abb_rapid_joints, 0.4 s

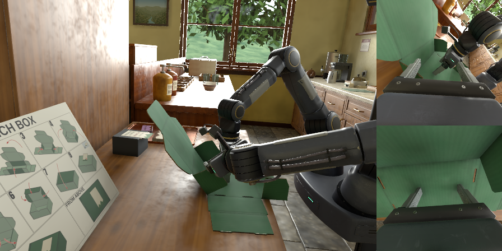R joints -35 51 -5 82 -15 59 40, 478 40 15, 0 0 -100, 0 -100 0, 91. L joints 54 46 54 91 20 59 -71, 511 166 123, 15 -94 -30, -80 -29 53, 93. Torso joints 396. Base. Camera 604 945 419, 1 -97 -26, -100 -3 5
T_ROB_R: MoveAbsJ [-34.8,50.8,-5.0,82.0,-15.5,58.8,40.4], vmax, fine, tool0;
T_ROB_R: g_MoveTo 91.5;
T_ROB_L: MoveAbsJ [54.3,45.8,54.3,91.2,20.0,58.9,-70.5], vmax, fine, tool0;
T_ROB_L: g_MoveTo 93.5;
Set_torso [395.6];
Set_base [0.0,0.0,0.0];

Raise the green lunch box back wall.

T_ROB_R: MoveAbsJ [-34.4,52.1,-5.3,82.6,-15.5,57.0,40.8], vmax, fine, tool0;
T_ROB_L: MoveAbsJ [55.0,48.7,54.6,90.2,16.5,67.8,-75.4], vmax, fine, tool0;
T_ROB_L: g_MoveTo 94.0;
Set_torso [393.8];
Set_base [0.1,0.0,0.0];
